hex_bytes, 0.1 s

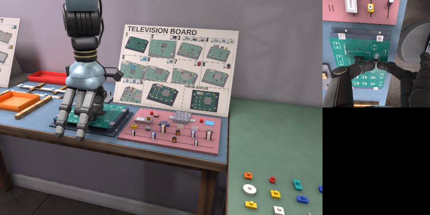R -200 351 653, 0 100 0, -25 0 -97, 3, tips 0 -15 158, 30 118 162, 0 11 160, -30 118 162. Camera 379, 1 43 90, 100 -2 0

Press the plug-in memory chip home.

8008007E6800800800F92800800800800800800800800800800800800
